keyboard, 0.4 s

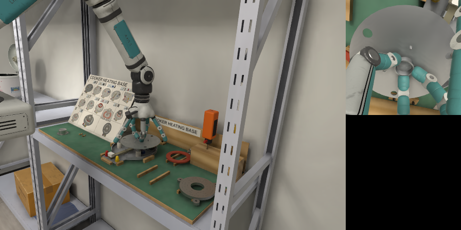R -107 352 864, 0 100 -1, -26 1 97, 23, tips 0 -19 146, 100 -32 140, 12 17 146, -11 15 145, -94 -30 144. Base. Camera 451, 2 28 96, 100 -6 0

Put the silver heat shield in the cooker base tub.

> a28 f9 w39 x15
